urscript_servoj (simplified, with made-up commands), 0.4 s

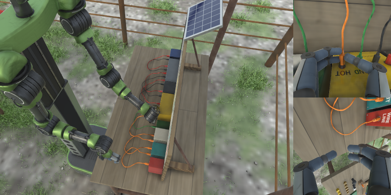R joints 3 -15 111 -2 -111 -3, 396 -242 973, 41 -3 -91, 91 1 41, 24, tips 0 -21 130, 12 20 131, -12 20 131. L joints -20 21 53 -42 -94 -65, 540 149 902, -2 10 -99, -2 99 10, 6, tips 0 13 127, 12 -9 130, -12 -11 131. Torso joints 838. Base. Camera 696 -557 2248, -16 53 -83, 96 29 0
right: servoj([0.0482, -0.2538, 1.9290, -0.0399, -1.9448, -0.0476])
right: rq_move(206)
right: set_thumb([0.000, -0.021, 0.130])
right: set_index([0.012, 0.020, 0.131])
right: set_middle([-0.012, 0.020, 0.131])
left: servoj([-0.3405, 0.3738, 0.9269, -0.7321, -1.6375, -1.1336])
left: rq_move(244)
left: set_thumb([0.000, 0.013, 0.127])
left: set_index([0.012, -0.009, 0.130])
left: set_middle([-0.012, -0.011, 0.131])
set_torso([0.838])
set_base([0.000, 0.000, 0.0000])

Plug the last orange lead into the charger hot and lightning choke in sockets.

right: servoj([0.0477, -0.2517, 1.9267, -0.0400, -1.9449, -0.0471])
right: set_index([0.012, 0.021, 0.131])
right: set_middle([-0.012, 0.021, 0.131])
left: servoj([-0.3307, 0.4190, 0.8559, -0.7342, -1.6113, -1.1234])
left: rq_move(255)
left: set_thumb([0.000, 0.001, 0.121])
left: set_index([0.012, 0.000, 0.125])
left: set_middle([-0.012, 0.000, 0.125])
set_base([0.000, 0.000, 0.0002])
